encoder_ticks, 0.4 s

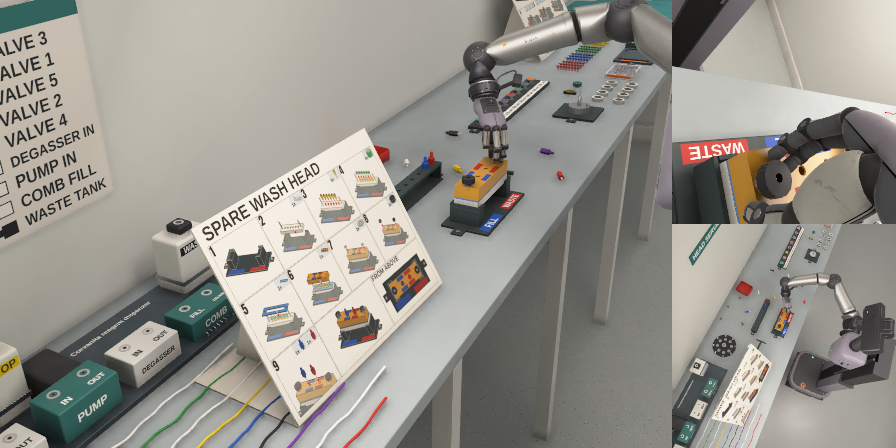R joints 112 44 50 76 148 83 68, 480 -186 99, 1 -1 -100, -60 80 -1, 33, tips 12 17 104, 20 62 105, 5 63 105, -8 34 55. Torso joints 771. Base. Camera -45 1241 711, 49 -75 -45, -85 -52 -5
3326,2548,2616,2914,3727,2996,2818,33,12,17,104,20,62,105,5,63,105,-8,34,55,771,0,0,2048

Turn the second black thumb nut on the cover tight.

3282,2383,2643,2826,3543,3245,2314,33,12,17,104,20,63,105,5,63,105,-8,34,55,771,0,0,2048
